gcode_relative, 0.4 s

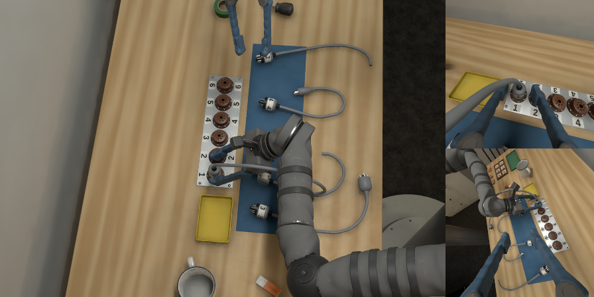R 640 -68 288, -30 55 -78, 95 11 -28, 45. L 654 157 52, 67 32 -67, 37 -93 -8, 52. Camera 378 610 1498, 18 -33 -93, -93 -37 -5

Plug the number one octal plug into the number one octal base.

T2 G91 G1 X-16.2 Y-25.9 Z17.9 A-7.0 B-3.0 C7.2 S52.2
